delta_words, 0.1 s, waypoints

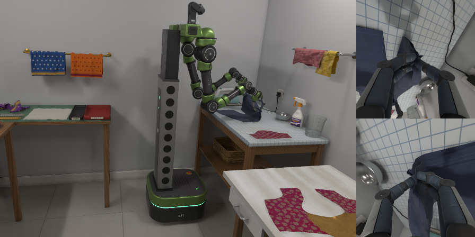R 681 538 2105, 32 94 11, -94 33 -10, 1, tips 0 -9 143, 12 9 145, -12 9 144. L 622 473 2370, 32 94 10, 84 -34 42, 0, tips 0 6 142, 12 -7 144, -12 -7 144. Base. Camera 1478, 2 30 96, 100 -6 0

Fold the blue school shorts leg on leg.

R left 20 up 5 near 5 tipright 1 close 1t500524486i500481491m500481491 L left 40 up 10 near 10 tipaway 1 tipright 3t500479487i500517491m500517491 B500501500
